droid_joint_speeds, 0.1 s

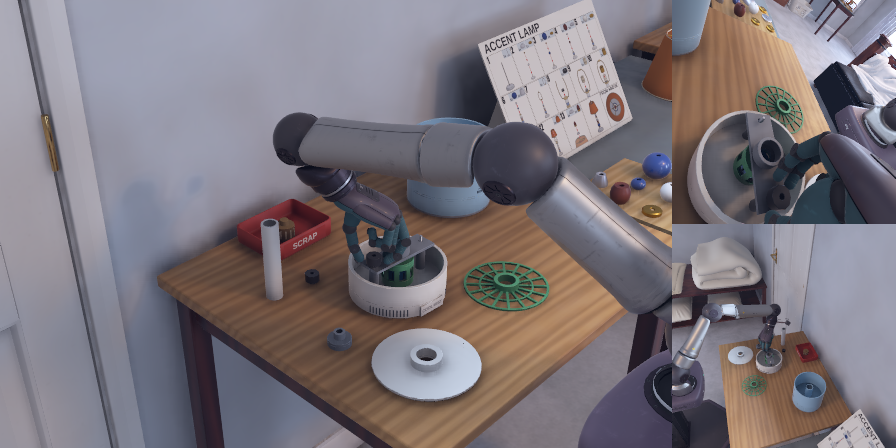R joints -37 49 -35 58 3 106 137, 555 113 94, 1 3 -100, -66 -75 -3, 29, tips 15 24 124, 24 69 125, 6 68 125, -10 41 63, -22 39 56. Torso joints 488. Base. Camera -273 967 867, 63 -59 -52, -69 -72 -2

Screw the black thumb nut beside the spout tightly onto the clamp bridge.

[-0.40, -0.59, 0.14, 0.94, -0.81, -1.32, -1.25, 0.70, 0.000, 0.000, 0.000, 0.000, 0.000, 0.000, 0.000, 0.000, 0.000, 0.000, 0.000, 0.000, 0.007, -0.004, 0.013, 0.000, 0.000, 0.000, 0.00]
